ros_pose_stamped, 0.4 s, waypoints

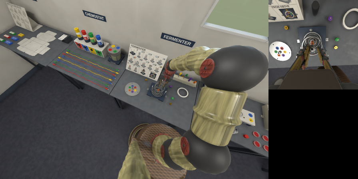R 517 145 961, -1 1 -100, -5 -100 -1, 31. Base. Camera 34 218 1722, 40 17 -90, 40 -92 0
pose: {position: {x: 0.5174, y: 0.1452, z: 0.9610}, orientation: {x: -1.000, y: 0.027, z: 0.004, w: 0.003}}
gripper: {position: 0.0315}
base: {forward: 0.0000, left: 0.0000, turn_left: 0.000}

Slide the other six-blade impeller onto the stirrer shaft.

pose: {position: {x: 0.5173, y: 0.1450, z: 0.9213}, orientation: {x: -1.000, y: 0.026, z: 0.001, w: 0.000}}
gripper: {position: 0.0288}
base: {forward: 0.0001, left: -0.0003, turn_left: 0.001}
